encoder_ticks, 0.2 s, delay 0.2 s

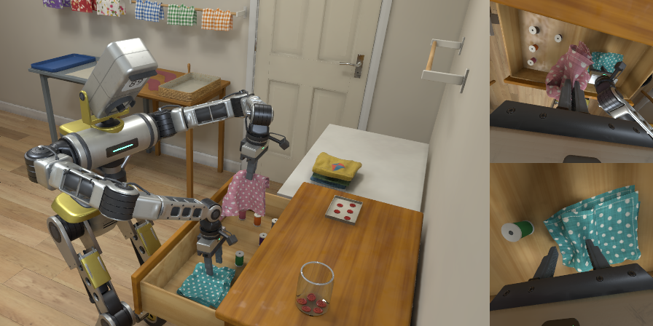R joints 89 -5 -115 74 -90 63 65, 440 80 726, 10 3 -99, 26 -96 0, 54. L joints 111 45 -92 88 -70 106 -119, 451 227 1007, -10 -3 -99, 25 -97 0, 4. Torso joints 310. Base. Camera 1135 -681 1644, -55 70 -46, 77 64 5
3058,1993,741,2892,1023,2768,2791,54,3315,2556,998,3052,1256,3251,695,4,310,0,0,2048

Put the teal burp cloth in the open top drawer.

3133,2037,789,2956,1067,2823,2786,54,3315,2556,998,3052,1256,3251,696,2,310,0,0,2048
